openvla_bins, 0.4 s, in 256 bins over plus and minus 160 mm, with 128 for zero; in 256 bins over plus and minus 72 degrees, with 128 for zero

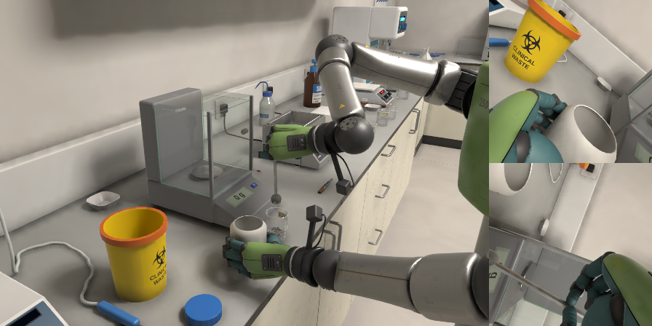R 67 -26 929, -25 2 97, -96 9 -25, 0, tips 18 37 106, 19 52 108, 7 45 63, -10 43 56, -22 42 51. L 10 168 863, -24 -10 97, 97 -10 23, 72, tips 16 -4 124, 21 -91 125, 4 -91 125, -13 -90 122, -27 -86 109. Camera 1448, 0 -92 -38

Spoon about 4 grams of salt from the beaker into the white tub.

128 133 130 128 128 128 0 128 128 128 128 128 128 128 128 128 128 128 128 128 128 128 128 128 128 128 128 128 150 128 128 128 128 128 128 128 128 128 128 128 128 128 128 128
